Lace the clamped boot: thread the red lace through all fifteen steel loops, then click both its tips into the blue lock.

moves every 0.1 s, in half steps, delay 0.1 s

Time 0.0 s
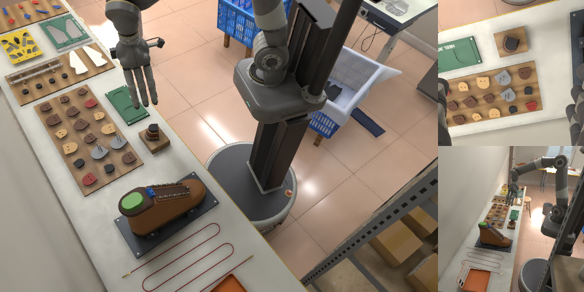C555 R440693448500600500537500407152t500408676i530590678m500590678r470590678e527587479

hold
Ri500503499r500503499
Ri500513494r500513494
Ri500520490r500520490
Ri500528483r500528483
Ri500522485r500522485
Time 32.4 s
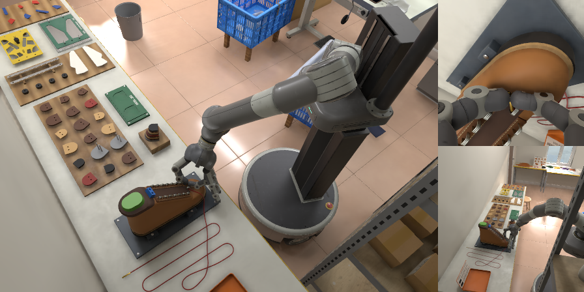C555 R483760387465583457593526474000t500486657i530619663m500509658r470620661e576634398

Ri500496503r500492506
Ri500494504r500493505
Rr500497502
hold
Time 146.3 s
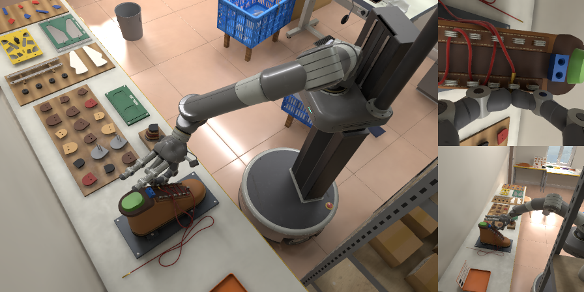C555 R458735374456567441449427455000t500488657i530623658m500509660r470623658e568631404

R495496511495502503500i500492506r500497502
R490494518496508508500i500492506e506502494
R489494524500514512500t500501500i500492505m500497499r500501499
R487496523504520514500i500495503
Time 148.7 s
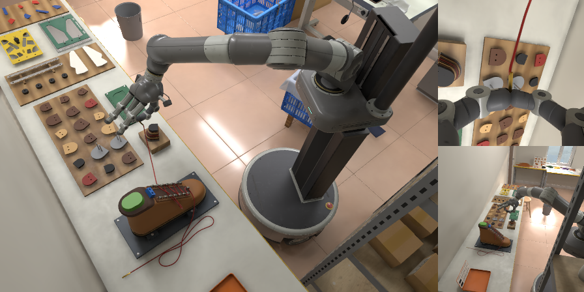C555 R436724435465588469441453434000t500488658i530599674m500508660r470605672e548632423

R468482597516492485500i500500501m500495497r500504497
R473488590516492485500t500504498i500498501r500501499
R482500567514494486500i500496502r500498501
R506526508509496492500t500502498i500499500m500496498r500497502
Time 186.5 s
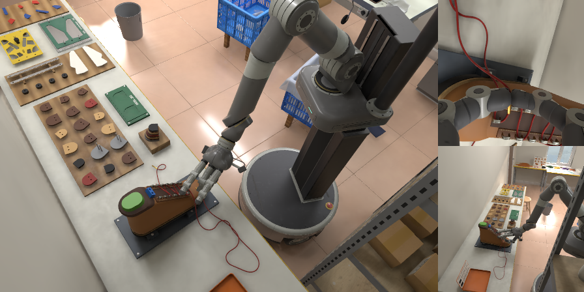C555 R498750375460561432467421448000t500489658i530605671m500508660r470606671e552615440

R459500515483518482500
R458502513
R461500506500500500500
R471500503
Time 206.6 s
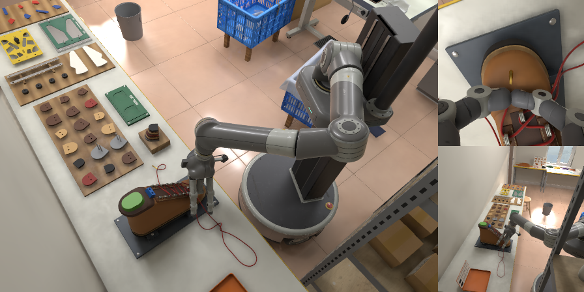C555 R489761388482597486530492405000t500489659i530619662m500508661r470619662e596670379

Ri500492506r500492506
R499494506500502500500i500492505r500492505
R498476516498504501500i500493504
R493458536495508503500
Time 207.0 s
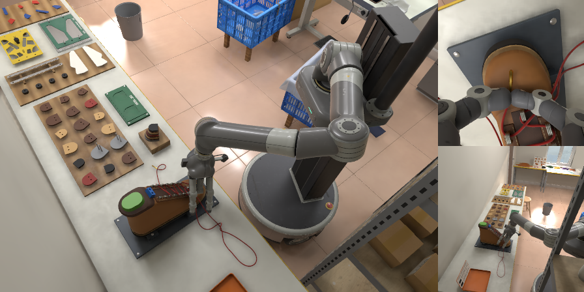C555 R489760388481597486529492405000t500489659i530609669m500508661r470609669e596670379

R482452564490516507500i500498502r500498502
R470448589487524509500e476466511
R462444609483528511500e461466516
R458438618483530514500r500499501e449460524
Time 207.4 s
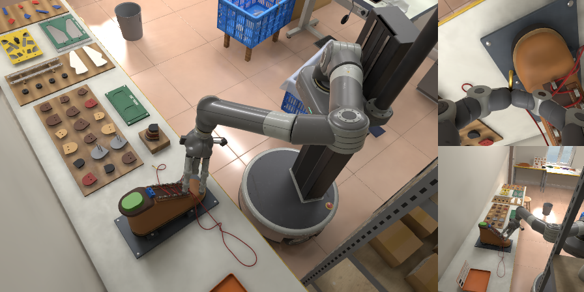C555 R485751401475595482519486403000t500489659i530607670m500508661r470609669e593663381

R457436624483532514500e443454530
R459436623482532512500i500501499r500502498e438454536
R458436621482532512500r500502498e437454542
R459438616483532514500e440458544
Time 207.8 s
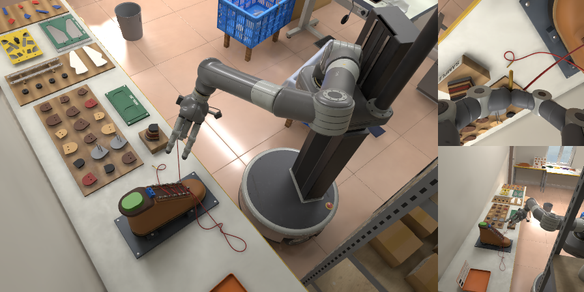C555 R475737427461589476498473404000t500489659i530606671m500508661r470608670e580653387

R461442605481532515500i500499500r500497501e446460545
R470462556480530513500
R484498472476528511500
R500528402474526512500e561506465
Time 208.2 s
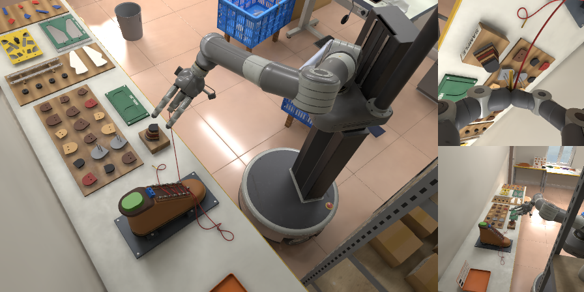C555 R466725447445579473477455414000t500489659i530605671m500508661r470605671e569644396

R507540369474526512500e583526448
R508542363473526510500e587532450
R507544366473524510500e586534456
R508544367474522512500e582542460
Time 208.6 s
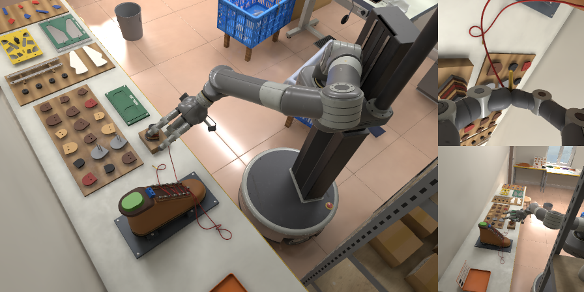C555 R466733419434569470465437431000t500489659i530605671m500508661r470605671e584647388

R512542372476520511500e580548464
R518536385479516509500e575542472
R526528409487510506500e569530481
R530522430495504503500e561522486
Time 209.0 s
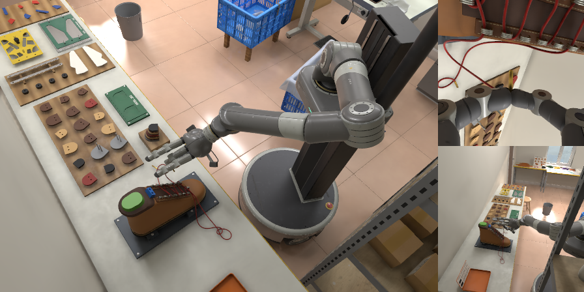C555 R469741394425559470461424448000t500489659i530605671m500508661r470605671e600655381

R531520446e547522491
R527520458
R520520468
R510514479
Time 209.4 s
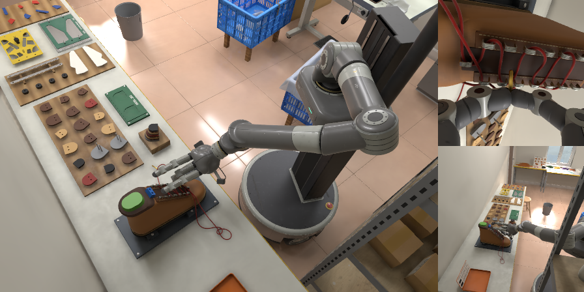C555 R475745384424558470461423449000t500489659i530605671m500508661r470605671e611660379

R503508491
hold
R501500502
hold
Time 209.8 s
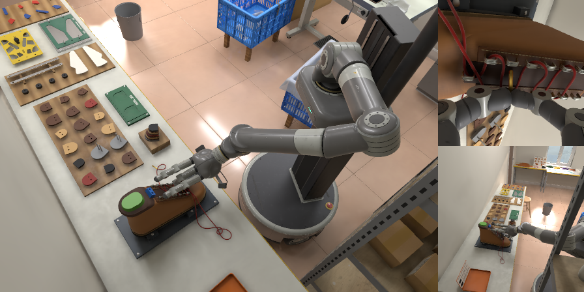C555 R476747381424558470462423449000t500489659i530605671m500508661r470605671e613661378

hold
R501502497
R502506492499500498500
R506508487498502494500
R507504488498502489500
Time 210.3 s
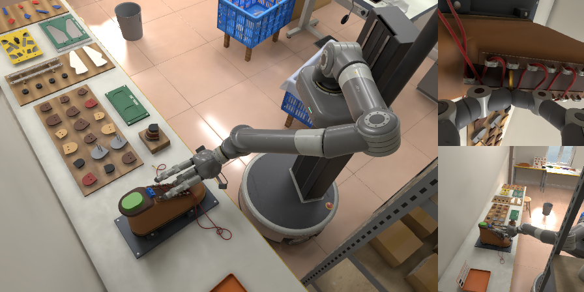C555 R477748380425558469461423449000t500489659i530605671m500508661r470605671e613661378

R507502488498502487500
R508504487498504487500
R507504486498502489500
R507504488496498491500e484476508
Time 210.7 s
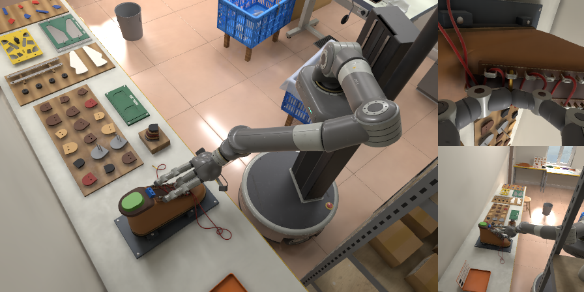C555 R478748377429564471454426451000t500489659i530605671m500508661r470605671e610652381

R505504489492490488500e467476512
R501504494487484487500e452476515
hold
R500500500496496498500
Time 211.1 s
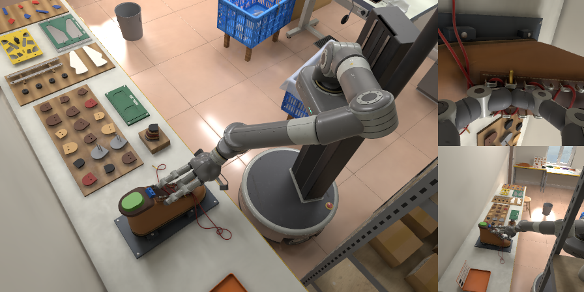C555 R480749375437568463450428452000t500489659i530605671m500508661r470605671e603647383

hold
Rm500495497r500501500
Ri500501500
Ri500501499r500501499
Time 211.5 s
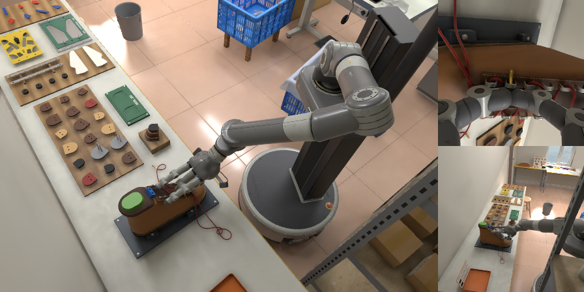C555 R480749375438568461450427452000t500489659i530605671m500508661r470605671e602646384

Rt500501498i500506496m500498497r500506496
Rt500497499i500514491m500503499r500513491
Rt500494499i500517488m500506499r500514490
Rt500494500i500512490m500506500r500511492
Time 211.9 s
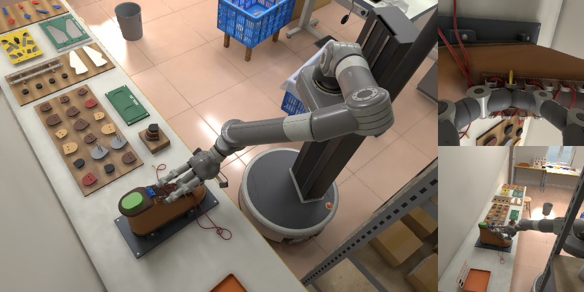C555 R480749375438568461450427452000t500488658i530616664m500510660r470614665e602646384

Rt500494501r500508494
Rt500495501i500505496r500505496
Rt500496501i500503497
hold
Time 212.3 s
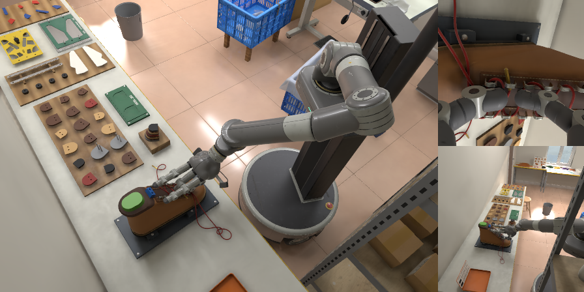C555 R480749375438568461450427452008t500483657i530621660m500514660r470624657e602646384

Rt500497501i500505496
R500500500i500505496
R505494504
R512488504499502498500
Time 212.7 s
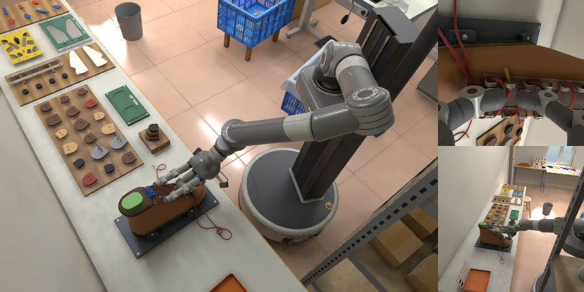C555 R480749375438568461450427452010t500481658i530623658m500515660r470625657e602646384

R519488497496508498500t500501501
R523494487496512498500t500502500
R526500481497514495500
R522502483497514495500
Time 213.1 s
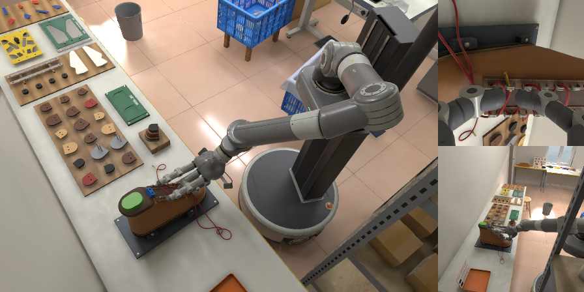C555 R484747374437568463446427457010t500482658i530625657m500515660r470625657e606642385

R512500490t500501500
hold
R500500500500502500500
hold
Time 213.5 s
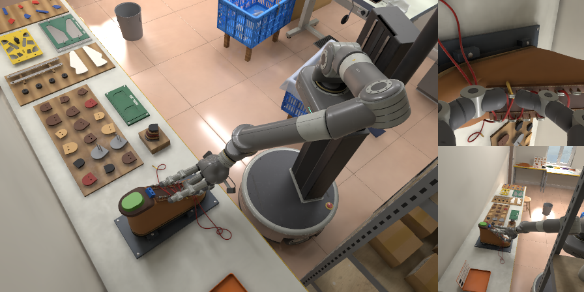C555 R487747372436569465443428461009t500483658i530625657m500515660r470625657e609640385

hold
R496506493501494502500
R491514489502490503500
R489516491501492502500
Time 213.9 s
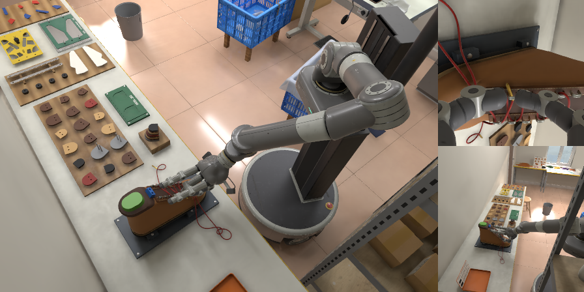C555 R486748371437569464444428460008t500483658i530625657m500515660r470625657e609641385

R491512494e493520493
R492508496500498500500e496516493
R497506495e495512496
R496504498e499504498
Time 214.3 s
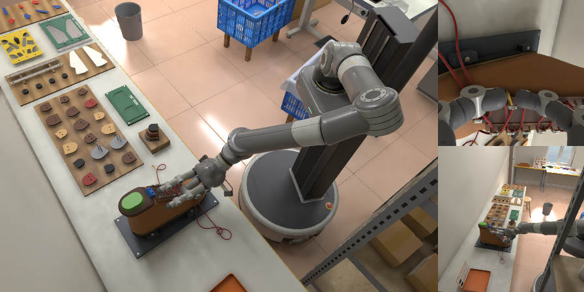C555 R484751369437569463446428457008t500483658i530625657m500515660r470625657e607645383

Re502502499
hold
hold
Rt500504500m500495500
hold
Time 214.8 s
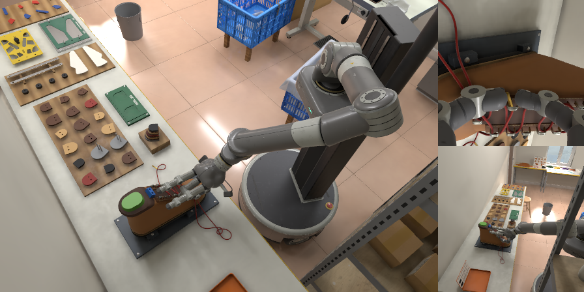C555 R484751369437569463446428457008t500483658i530625657m500515660r470625657e607646383

Rt500504500m500495500
R500502500t500504501m500495500
Rm500495500
Rt500503501m500495500
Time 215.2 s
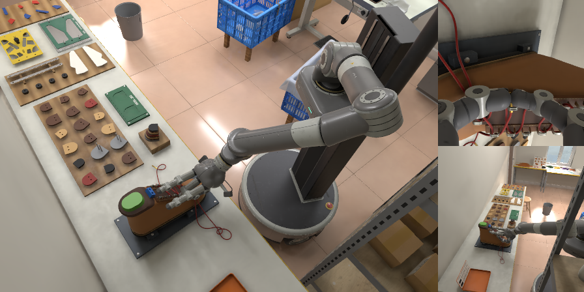C555 R484751369437569463446428457000t500488658i530625657m500509661r470625657e607646383

Rt500501499i500499501m500496498r500499501
Rt500502498i500495504m500494496r500493506
R499500498t500503498i500493506
R506498494498500504500i500493506r500492506
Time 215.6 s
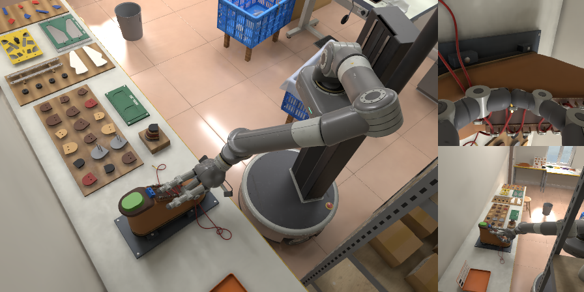C555 R484751369437569463446428457000t500488658i530623658m500508661r470623658e607646383

R511496491496498508500i500492506r500492506
R516494485492496506500r500492506
R518494481489494502500r500492505
R518496481488492500500i500496503r500494504
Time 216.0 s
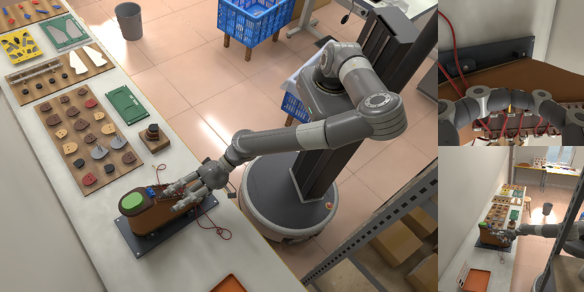C555 R487750366436565458449424460000t500488658i530613667m500508660r470612667e610648382

R517498482490490499500i500495503r500496503
R509500489
hold
R500500500i500497501r500500499
